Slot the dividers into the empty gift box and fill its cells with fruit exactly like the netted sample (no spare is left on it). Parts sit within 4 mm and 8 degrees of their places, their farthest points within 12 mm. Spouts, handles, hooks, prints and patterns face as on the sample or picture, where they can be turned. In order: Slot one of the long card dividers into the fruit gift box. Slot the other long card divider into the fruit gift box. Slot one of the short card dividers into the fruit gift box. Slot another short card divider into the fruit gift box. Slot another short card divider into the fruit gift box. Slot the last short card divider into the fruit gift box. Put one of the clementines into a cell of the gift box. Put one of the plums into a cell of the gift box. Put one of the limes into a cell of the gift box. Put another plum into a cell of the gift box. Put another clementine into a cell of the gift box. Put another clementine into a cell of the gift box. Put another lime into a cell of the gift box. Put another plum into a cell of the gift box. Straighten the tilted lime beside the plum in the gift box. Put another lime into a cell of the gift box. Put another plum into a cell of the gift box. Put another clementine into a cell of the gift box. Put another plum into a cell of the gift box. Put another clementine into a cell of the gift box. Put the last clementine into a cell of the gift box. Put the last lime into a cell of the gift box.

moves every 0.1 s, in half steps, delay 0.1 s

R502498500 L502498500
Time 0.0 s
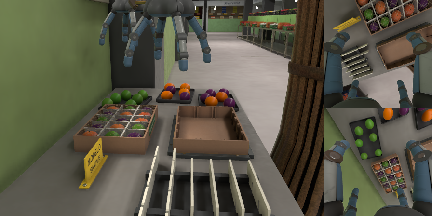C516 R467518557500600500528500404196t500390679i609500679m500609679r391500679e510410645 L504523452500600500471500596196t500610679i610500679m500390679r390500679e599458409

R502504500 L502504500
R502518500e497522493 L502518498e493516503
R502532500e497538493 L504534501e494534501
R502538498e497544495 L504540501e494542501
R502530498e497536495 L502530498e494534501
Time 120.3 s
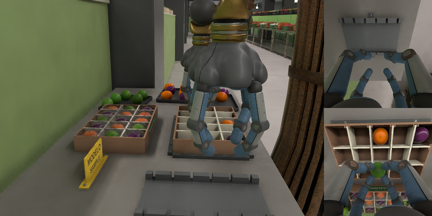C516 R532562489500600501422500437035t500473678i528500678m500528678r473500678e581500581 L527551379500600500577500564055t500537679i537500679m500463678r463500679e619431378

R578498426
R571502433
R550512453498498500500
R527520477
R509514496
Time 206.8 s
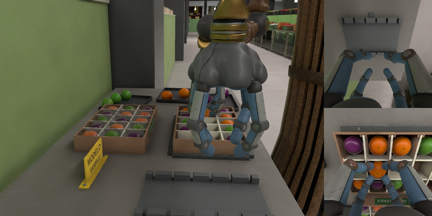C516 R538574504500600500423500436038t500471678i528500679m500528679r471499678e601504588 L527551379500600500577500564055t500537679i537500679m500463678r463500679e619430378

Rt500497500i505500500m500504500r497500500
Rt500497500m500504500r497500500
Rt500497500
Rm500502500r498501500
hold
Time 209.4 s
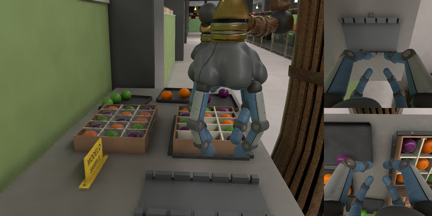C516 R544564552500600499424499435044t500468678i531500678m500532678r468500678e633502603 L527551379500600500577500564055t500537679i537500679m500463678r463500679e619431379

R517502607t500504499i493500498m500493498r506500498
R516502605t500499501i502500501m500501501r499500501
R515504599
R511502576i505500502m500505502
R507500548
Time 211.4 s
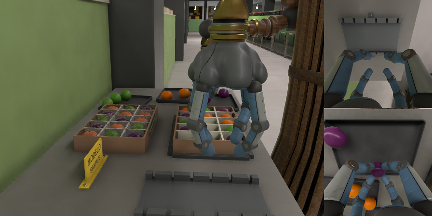C516 R548578583500600500423500436035t500473679i527500679m500527679r473500679e649496608 L527551379500600500577500564055t500537679i537500679m500463678r463500679e618431379

Rt500503498i495500497m500495497r506499497
Rt500506496i490500495m500491495r510499495
Rt500508496i488500494m500488494r512500494
R502498502m500490495
R502496502t500506497i491500496m500492496r509500496
R502492502t500504498i493500497m500494497r507500497
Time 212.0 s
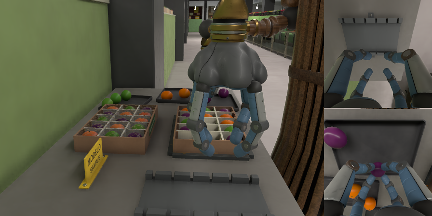C516 R548578583500600500423500436032t500474678i525500678m500526678r475500678e649496608 L527551379500600500577500564055t500537679i537500679m500463678r463500679e618431379

R500484502
R500468502
R502458502
R502470502t500505497i492499496m500492496r508500495
Rt500506497i491499496m500491496r510500495
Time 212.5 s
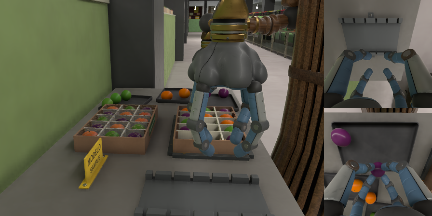C516 R548571583500600500423500436032t500474678i525500678m500526678r475500678e650496608 L527551379500600500577500564055t500537679i537500679m500463678r463500679e618431379

Rt500507497i490500495m500490496r511500495
R502500502
R502496502
R502482502
R501466496
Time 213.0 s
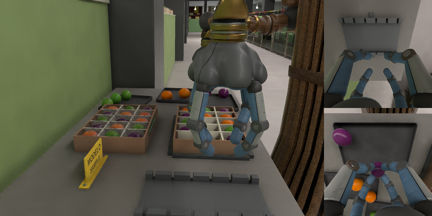C516 R548570583500600500423500436031t500475678i525500678m500525678r475500678e650496608 L527551379500600500577500564055t500537679i537500679m500463678r463500679e618431379

R496456467
R493456435
R489474412
R486492397
R485498391
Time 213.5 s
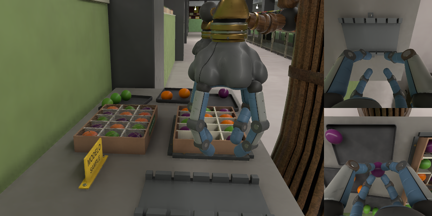C516 R546561567500600500423500436031t500475678i525500678m500525678r475500678e644498607 L527551379500600500577500564055t500537679i537500679m500463678r463500679e618431379

R487498391
R487500391
R487500393
R487498393
R487498391
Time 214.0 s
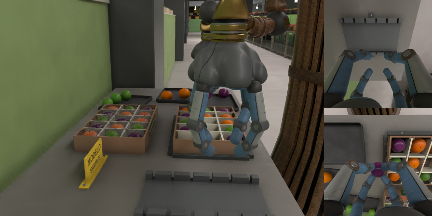C516 R542562537500600501423501436031t500475678i525500678m500525678r475500678e627503600 L527551379500600500577500564055t500537679i537500679m500463678r463500679e619431378

R487498391
R487498393i490499495m499491495r511499495
R487498391
R487498393
R486498395
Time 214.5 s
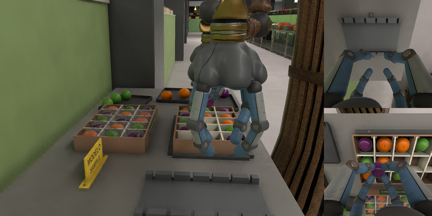C516 R539562506500600501423501436031t500474678i525500678m500525678r475500678e604504590 L527551379500600500577500564055t500537679i537500679m500463678r463500679e619431378

R487500402
R491510431
R496520467
R502516490
hold
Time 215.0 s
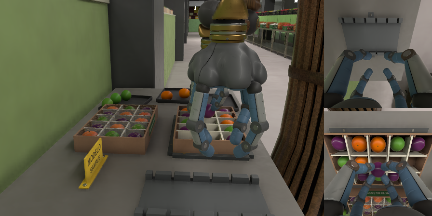C516 R536565487500600501423501436031t500474678i525500678m500525678r475500678e587501579 L527551378500600500577500564055t500537679i537500679m500463678r463500679e619430378

Rt500506497i492499496m499493497r509500495
Rt500505498i494499497m499495498r507500497
R500500502
R499508504
R501520506
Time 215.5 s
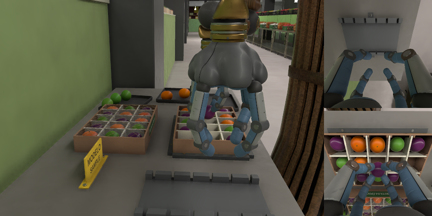C516 R536565487500600500423500436032t500474679i525500678m500525678r475500678e587501579 L527551378500600500577500564055t500537679i537500679m500463678r463500679e619430378

R501530506
R501536504
R502530502t500505497i493499497r508500496
R502520502t500506497i492499496m499493497r510500495
R502512502t500507496i491499495m499492496r511500494
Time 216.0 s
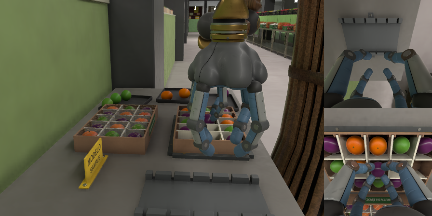C516 R536574488500600500423500436032t500474678i525500678m500526678r475500678e588501579 L527551379500600500577500564055t500537679i537500679m500463678r463500679e619430378

R502506502t500504498i494499498m499495498r507500497
R502502502t500501499i498500499m500498499r502500499
Rt500499500i501500500m500501500r499500500
Rt500499500i501500500m500501500r498500500
Rt500498500i502500500m500502500r498500500
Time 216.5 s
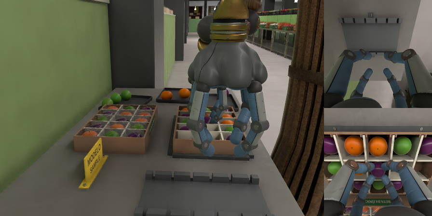C516 R536575488500600500423500436034t500473678i527500678m500527678r474500679e588501579 L527551379500600500577500564055t500537679i537500679m500463678r463500679e619430378

Rt500497500i503500500m500503500r497500500
Ri503500500r497500500
Ri503500500m500503500r497500500
hold
hold
hold
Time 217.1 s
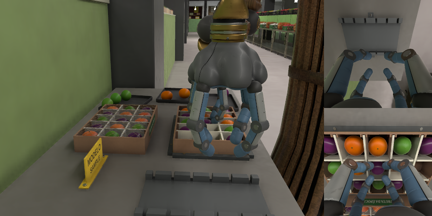C516 R536575488500600500423500436041t500470678i530500678m500530678r470500678e588501579 L527551379500600500577500564055t500537679i537500679m500463678r463500679e619430378

R502482502m500500501
R500462508
R500448531
R498446559t500499501i501500501m500501500
R495464587
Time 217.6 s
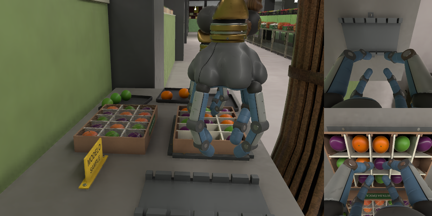C516 R536567492500600500424500436041t500470678i531500678m500531679r470500678e590502581 L527551378500600500577500564055t500537679i537500679m500463678r463500679e619430378

R493488607t500498500i501500500r499500500
R494500613
R491502615
R493502615
R493502615t500499500i501500500m500501499r498500500
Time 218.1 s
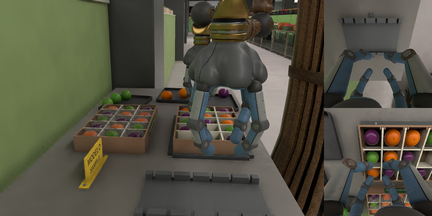C516 R533564520500600499424499436044t500468679i531500679m500532679r469500678e607505592 L527551379500600500577500564055t500537679i537500679m500463678r463500679e619431378

R491502615m500501499
R491500615m500501500
R493500615
R493502617t500499500i501500500m500501500
R491502615m500501500
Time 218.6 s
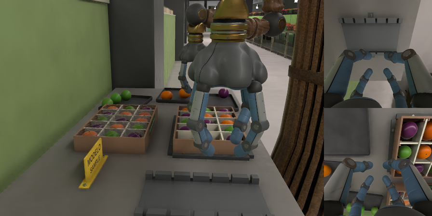C516 R531564550500600499424499436046t500467679i532500679m500533679r467500678e622504598 L527551379500600500577500564055t500537679i537500679m500463678r463500679e619431378

R492500613i502500500r499500500
R494500613
R493502615t500499500m500501500r499500500
R493502615
R492500613e501500494
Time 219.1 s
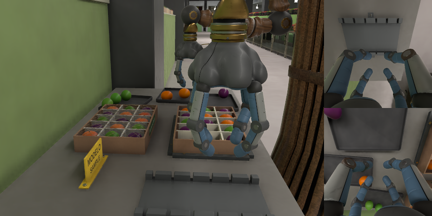C516 R528564581500600499424500436049t500466679i534500679m500534679r466500678e630502601 L527551379500600500577500564055t500537679i537500679m500463678r463500679e619431378

R492500611
R493500605t500499500i501500500m500501500r499500500
R494500578
R498500553
R501500527
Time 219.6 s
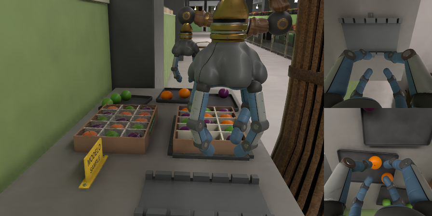C516 R526565606500600499424499436051t500465679i535500679m500535679r465500679e630502600 L527551379500600500577500564055t500537679i537500679m500463678r463500679e619431378

hold
hold
hold
R500510502500506500500
R500524502500510500500
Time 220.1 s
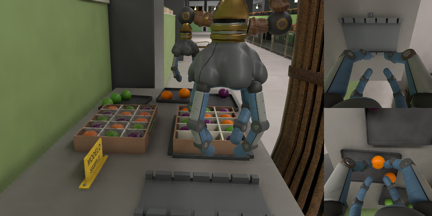C516 R526565608500600500423500436051t500465679i535500679m500535679r465500679e630503600 L527551378500600500577500564055t500537679i537500679m500463678r463500679e619431378

R500540500500518500500
R500552500500524500500
R500548500500522500500
R500536500500518500500t500502500i498500500m500498500r502500500
R502522502500510502500t500508500i495500500m500496500r504500500
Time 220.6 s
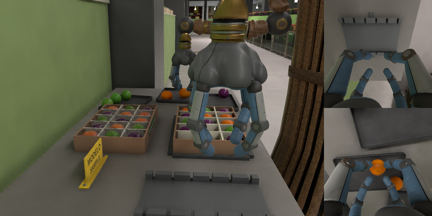C516 R526576608501600500413501451051t500465679i535500679m500535679r465500679e629503599 L527551379500600500577500564055t500537679i537500679m500463678r463500679e619431378

R502512502500504502500t500504500m500496500
Rt500505500i495500500m500495500r504500500
Rt500499500i495500500m500495500r504500500
R502500502i495500500m500495500r504500500
Rt500501500i499500500m500499500r501500500
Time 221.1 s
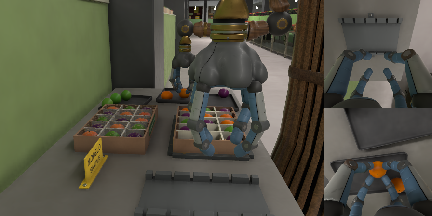C516 R526578608500600500411500454040t500469679i529500679m500529679r470500679e629503599 L527551379500600500577500564055t500537679i537500679m500463678r463500679e619431378

Rt500504499i496500498m500496498r504500498
Rt500507497i491500495m500492495r509500495
Rt500508496i488500494m500489494r512500494
R502498502r511500495
R502492502m500490496
R502482502
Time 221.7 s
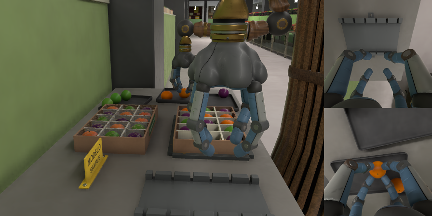C516 R526578608500600500411500454036t500472678i527500678m500527678r472500678e630503599 L527551379500600500577500564055t500537679i537500679m500463678r463500679e619431378

R502468502i490501495
R500458502
R502470502
hold
hold
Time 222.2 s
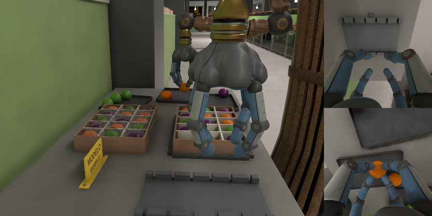C516 R526571608500600500411500454036t500472678i527500678m500527678r472500678e630503599 L527551379500600500577500564055t500537679i537500679m500463678r463500679e619431378

R500500502
hold
hold
R502484502
R502466498
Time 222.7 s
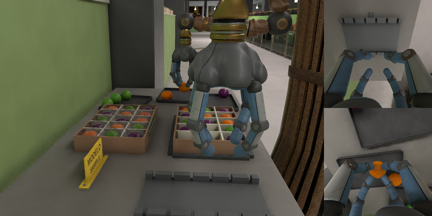C516 R526571608500600500411500454036t500472678i527500678m500527678r472500678e630503599 L527551379500600500577500564055t500537679i537500679m500463678r463500679e619431378

R504456472
R506456442500498500500
R506472418500496500500
R505490403500494500500
R506498397498494500500
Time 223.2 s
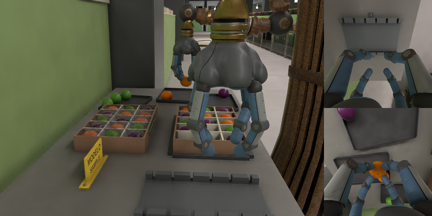C516 R527562593500600501412500452036t500472678i527500678m500527678r472500678e631502599 L527551379500600500577500564055t500537679i537500679m500463678r463500679e619431378

R507500395498496500500
R507500395498496500500
R509500396498494500500
R509498396498494500500
R506498397498496500500
